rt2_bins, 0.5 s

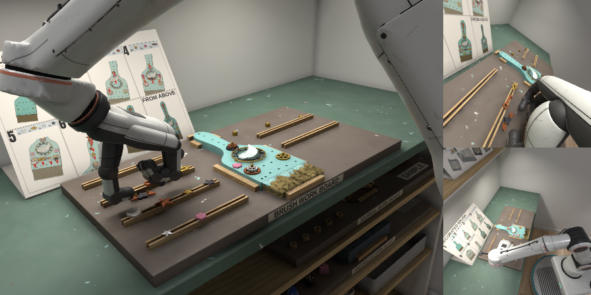R 607 -169 839, 2 -4 -100, -39 -92 3, 27, tips 23 33 154, 23 100 156, 9 62 106, -14 57 94, -30 56 84. Base. Camera 183 320 1205, 44 -80 -41, -89 -46 -4

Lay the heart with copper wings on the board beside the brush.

0 133 127 125 130 130 106 202 128 127 128 128 129 128 128 128 128 128 128 128 128 128 128 128 128 128
